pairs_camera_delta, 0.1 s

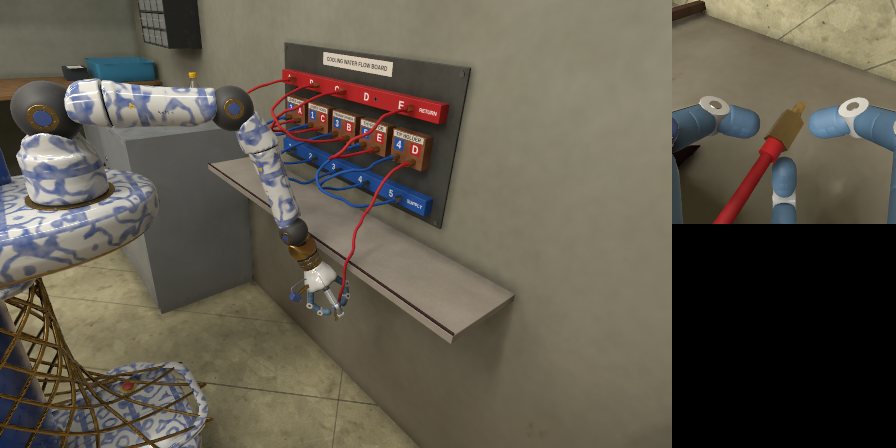R 6 234 1069, 45 86 25, -24 -15 96, 36, tips 0 -26 133, 23 13 133, -22 13 132. Base. Camera 1314, 4 -89 -46

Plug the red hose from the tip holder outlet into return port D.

position x=+3 y=+1 z=+0 rotation rx=+0.0 ry=+0.1 rz=-0.1 grip=-1 thumb thumb_x=+0 thumb_y=+0 thumb_z=+0 index index_x=+0 index_y=+0 index_z=+0 middle middle_x=-1 middle_y=+0 middle_z=+0 | base forward=+0 left=+0 turn_left=+0.0
